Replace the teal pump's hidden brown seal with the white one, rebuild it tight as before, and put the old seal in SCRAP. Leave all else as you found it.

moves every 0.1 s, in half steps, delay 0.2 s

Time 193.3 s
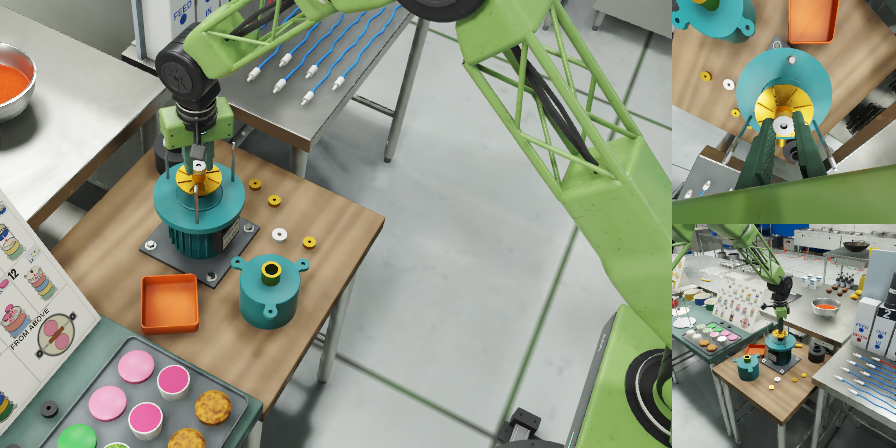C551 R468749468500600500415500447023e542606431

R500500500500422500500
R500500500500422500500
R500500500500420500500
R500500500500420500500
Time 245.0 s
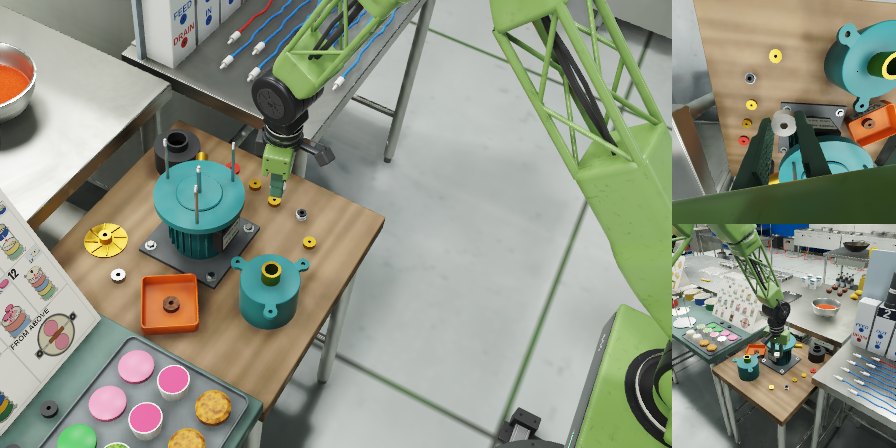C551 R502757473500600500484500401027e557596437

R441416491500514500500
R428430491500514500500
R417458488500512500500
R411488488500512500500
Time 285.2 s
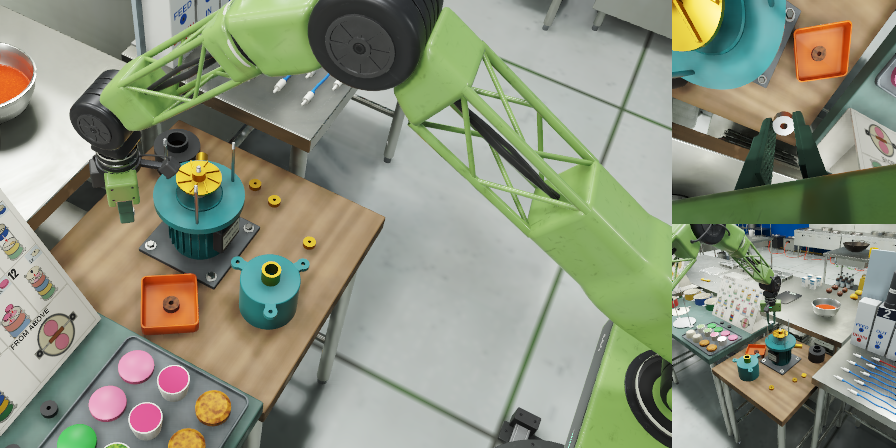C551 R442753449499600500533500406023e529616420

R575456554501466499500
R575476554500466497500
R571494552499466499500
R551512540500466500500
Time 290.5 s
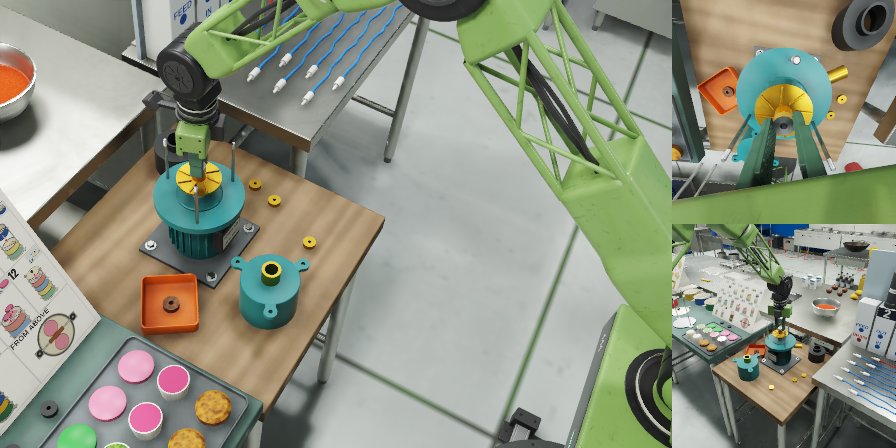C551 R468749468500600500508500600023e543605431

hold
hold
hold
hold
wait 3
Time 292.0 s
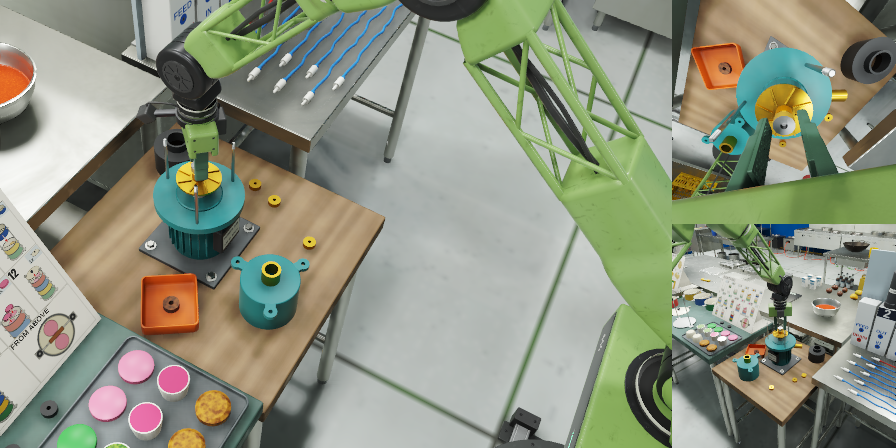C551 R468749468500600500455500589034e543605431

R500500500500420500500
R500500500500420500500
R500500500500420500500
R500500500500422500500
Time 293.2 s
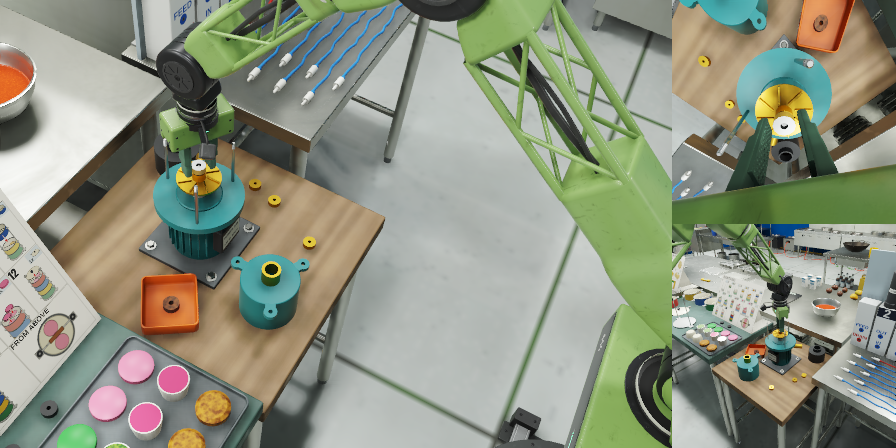C551 R468749468500600500426500433034e543605430

R500500500500422500500
R500500500500420500500
R500500500500420500500
R500500500500420500500
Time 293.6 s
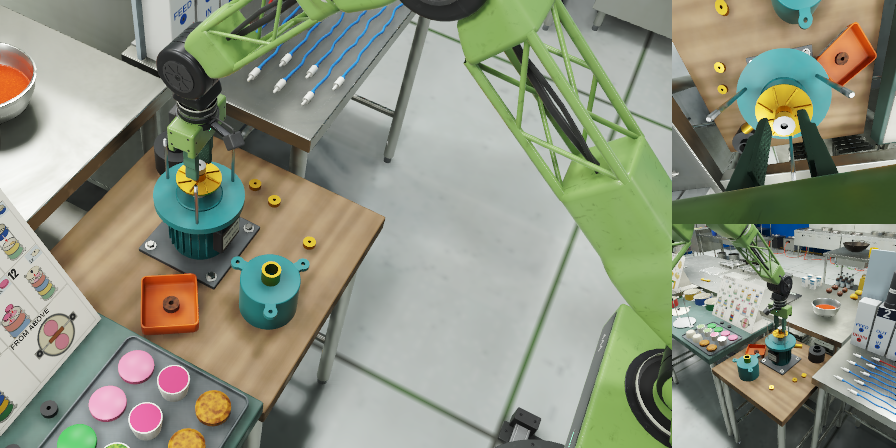C551 R468749468500600500477500403034e543605430

R500500500500420500500
R500500500500420500500
R500500500500420500500
R500500500500420500500
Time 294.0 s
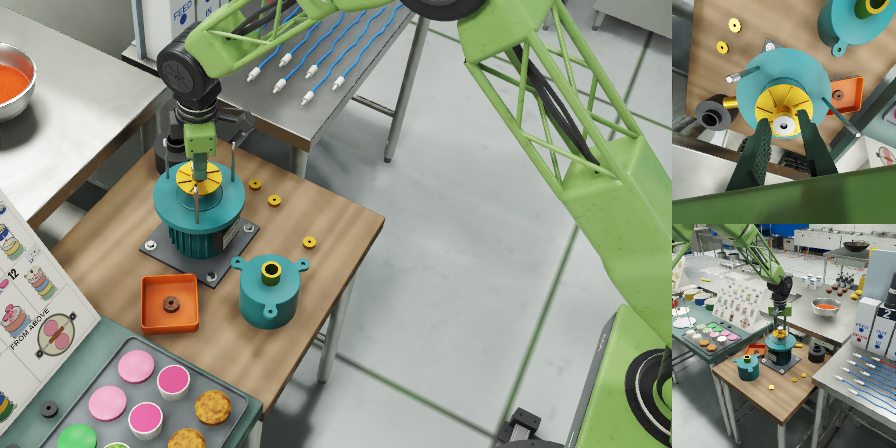C551 R468749468500600500537500407034e543605431

R500500500500422500500
R500500500500422500500
R500500500500420500500
R500502500500420500500
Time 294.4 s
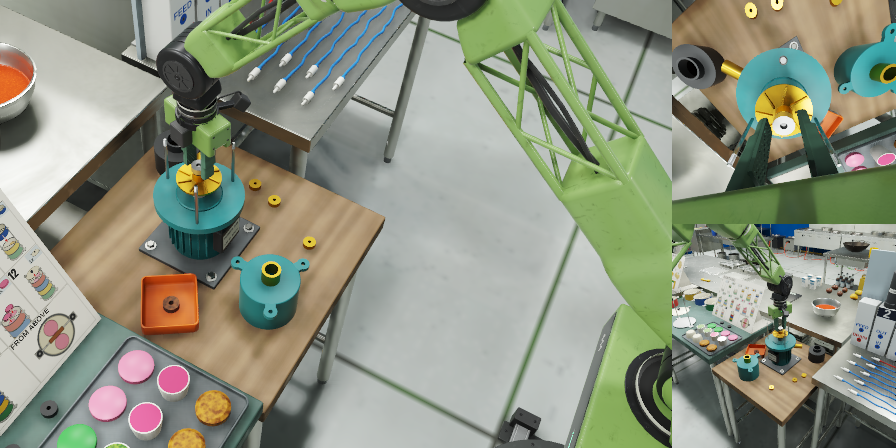C551 R468749468500600500584500445034e543605431

R500500500500420500500
R500500500500420500500
R500500500500420500500
R500500500500420500500
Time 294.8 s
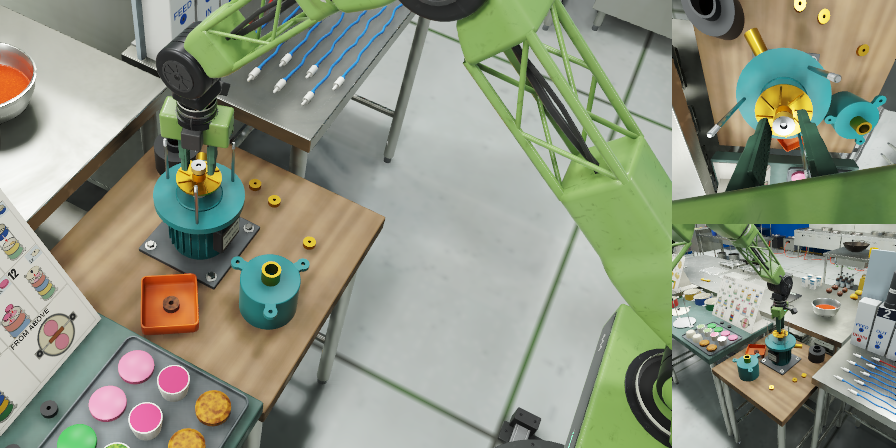C551 R468749468500600500600500503034e543605431

R500500500500420500500
R500500500500424500500
R500500500500452500500
R500500500
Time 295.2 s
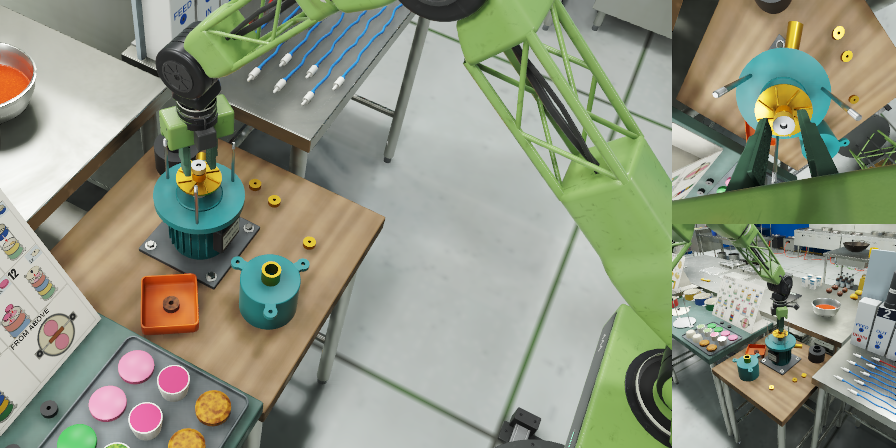C551 R468749468500600500580500559034e543605431

R500500500500498500500
R500500500500500500466
R500500500
hold
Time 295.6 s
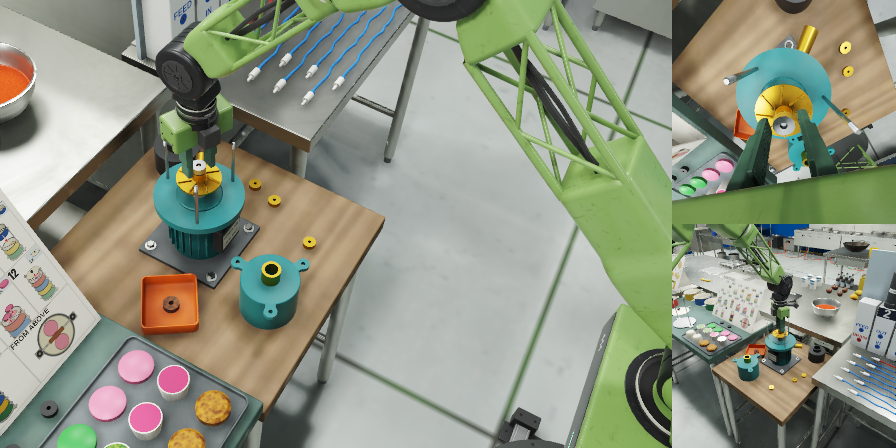C551 R468749468500600500576500565033e543605430

hold
hold
hold
R500500500500504500500
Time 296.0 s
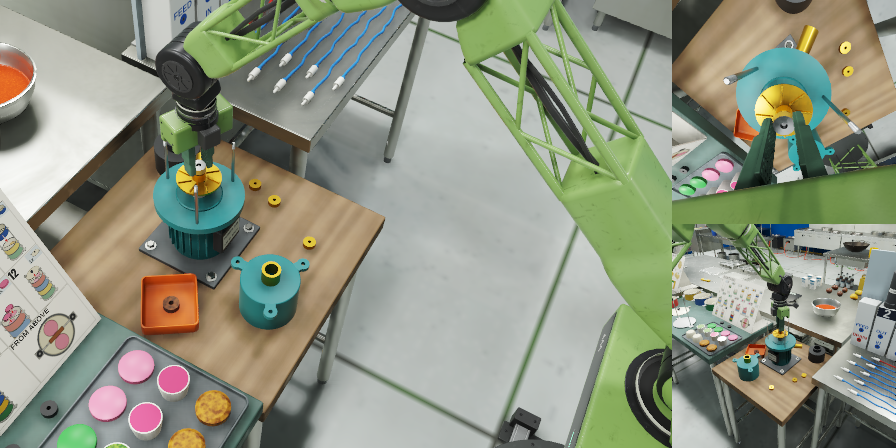C551 R468749468500600500576500565023e543605430

R500500500500530500500
R500500500500560500500
R500500500500576500500
R500500500500580500500
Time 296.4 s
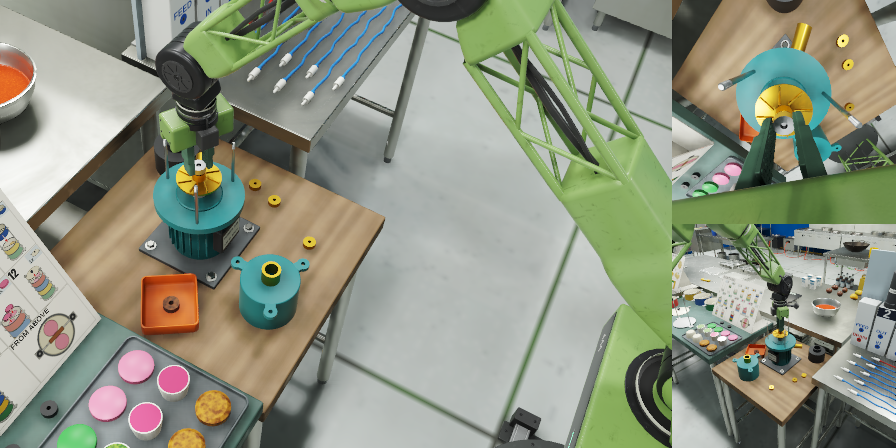C551 R468749468500600500589500546023e543605430

R500500500500580500500
R500500500500578500500
R500500500500578500500
R500500500500578500500
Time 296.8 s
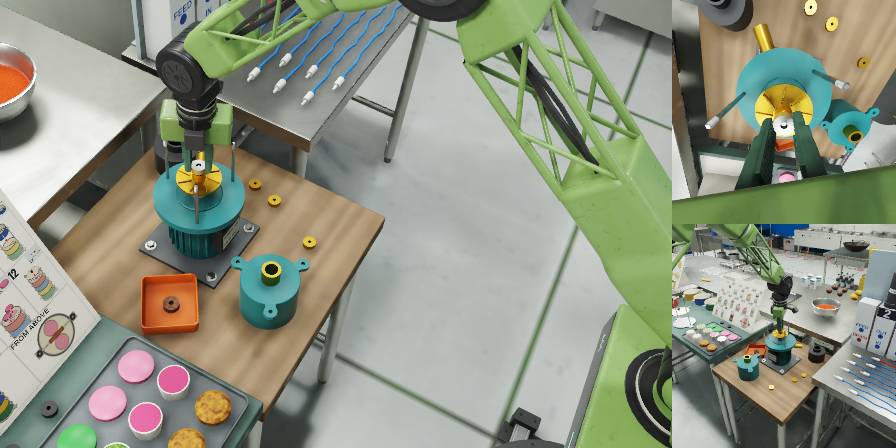C551 R468749468500600500599500487023e543605431

R500500500500578500500
R500500500500580500500
R500500500500580500500
R500500500500578500500
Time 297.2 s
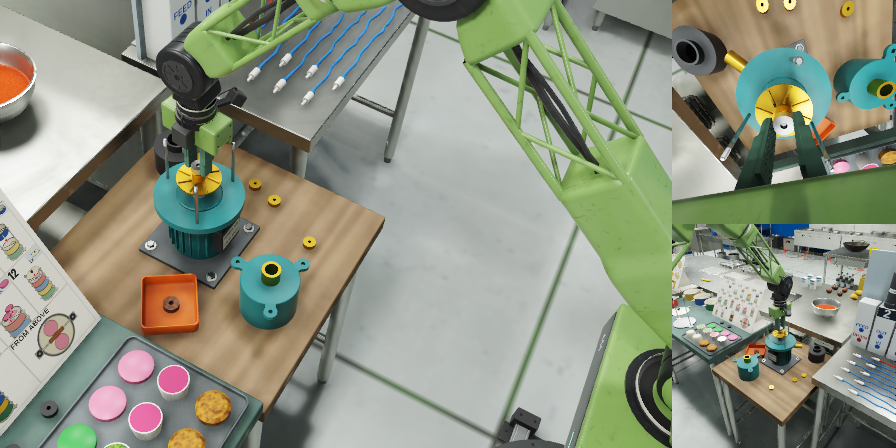C551 R468749468500600500574500433023e543605431

R500500500500578500500
R500500500500578500500
R500500500500580500500
R500500500500580500500
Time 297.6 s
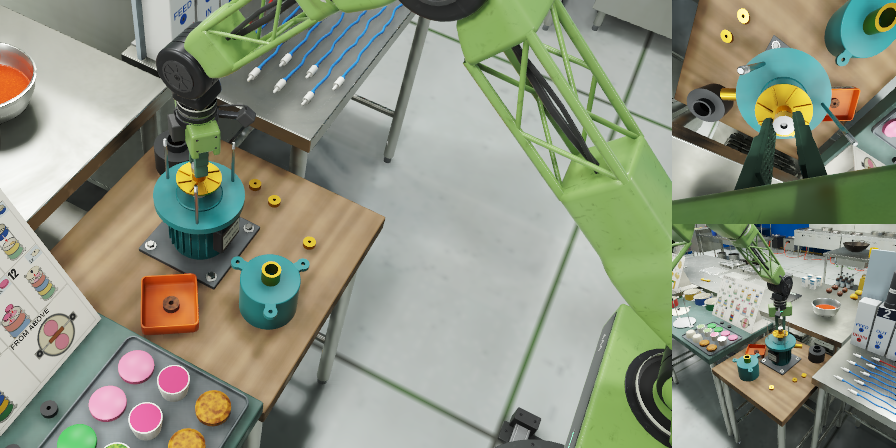C551 R468749468500600500523500403023e543605431

R500500500500578500500
R500500500500578500500
R500500500499578499500
R500500500499580499500
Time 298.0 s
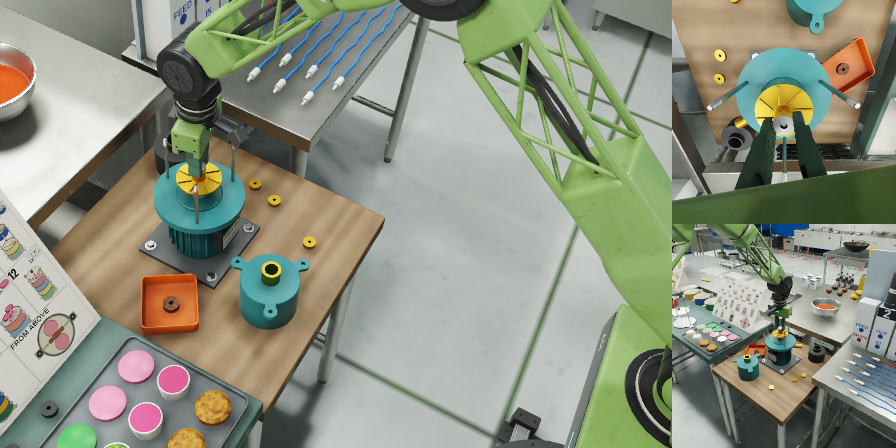C551 R468749468499600500464500407023e543605431

R500500500500580500500
R500500500500578500500
R500500500500578500500
R500500500500578500500
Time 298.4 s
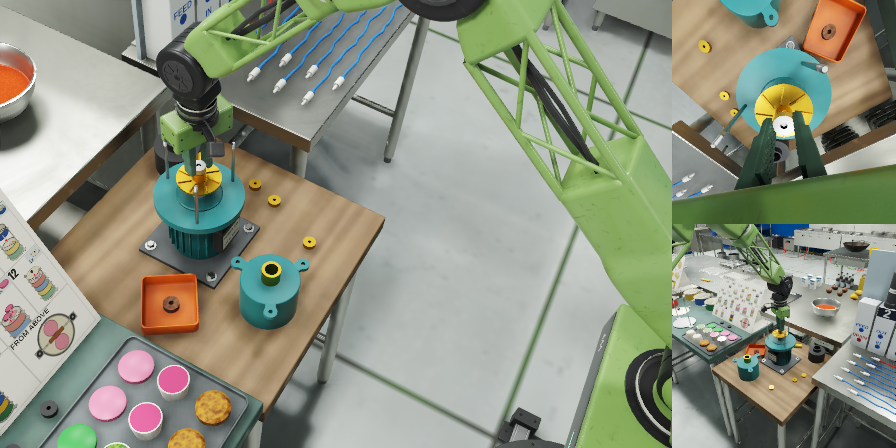C551 R468749468500600500417500444023e543605431

R500498500500580500500
R500498500500580500500
R500498500500578500500
R500498500499578499500
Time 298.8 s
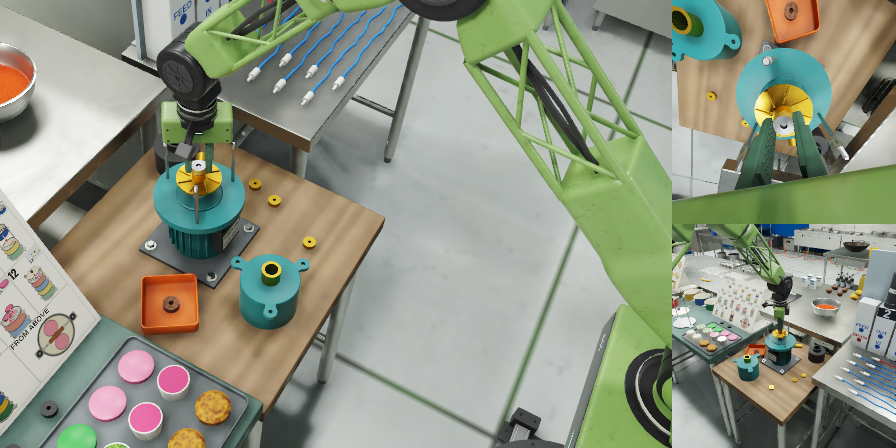C551 R468749468499600500400499501023e543605431

R500498500499578499500
R500498500500580500500
R500498500500580500500
R500498500500578500500
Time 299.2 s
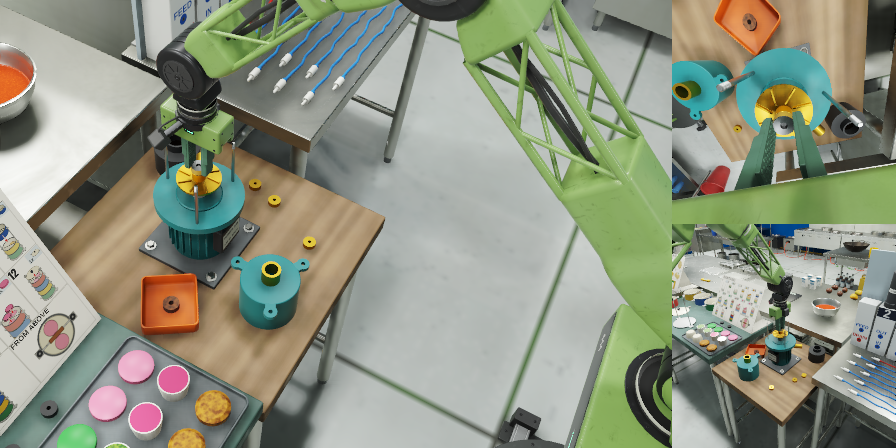C551 R468749468499600500418500558023e543605431

R500498500500578500500
R500498500499578499500
R500498500499578499500
R500498500500580500500
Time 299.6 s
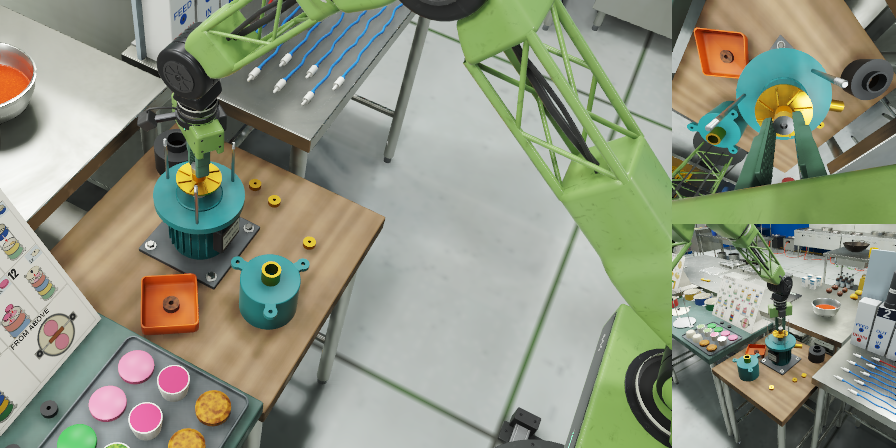C551 R468749468499600500465500594023e543605431

R500498500500562500500
R500498500500528500500
hold
hold
